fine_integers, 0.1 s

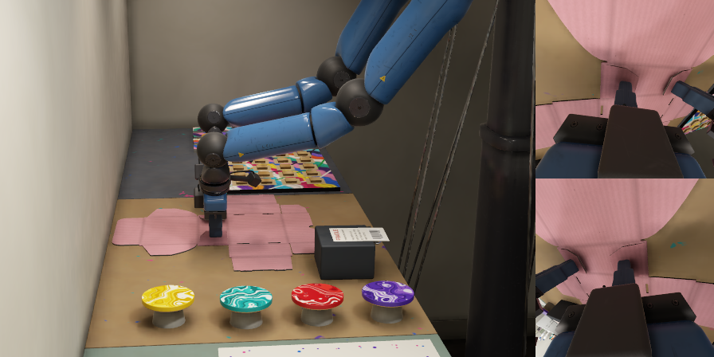R 565 -98 23, 1 34 -94, -3 -94 -34, 0. L 569 33 22, -2 -34 -94, -3 -94 34, 0. Base. Camera 652 1876 717, -10 -95 -30, -99 11 0
56452,-9757,2259,-27953,514,-75,0,56905,3350,2239,27984,-525,-137,0,0,0,0

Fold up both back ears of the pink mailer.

56455,-9447,2052,-27941,508,-85,26,56857,3161,2058,27968,-536,-107,139,5,-2,0
